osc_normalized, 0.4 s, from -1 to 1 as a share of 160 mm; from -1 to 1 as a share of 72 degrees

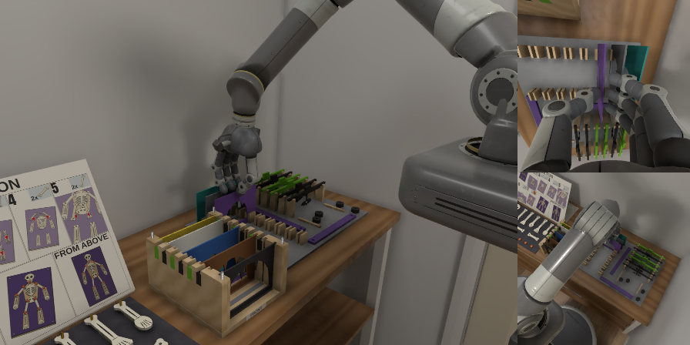R 657 95 136, 12 1 -99, 98 16 12, 9, tips 0 -18 176, 30 15 178, 0 15 178, -30 15 178. Base. Camera -159 740 559, 70 -62 -35, -65 -76 4

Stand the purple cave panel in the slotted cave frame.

[0.002, -0.001, -0.073, 0.000, 0.000, 0.000, 0.88, 0.000, 0.000, 0.000, 0.000, 0.000, 0.000, 0.000, 0.000, 0.000, 0.000, 0.000, 0.000, 0.000, 0.000, 0.000]
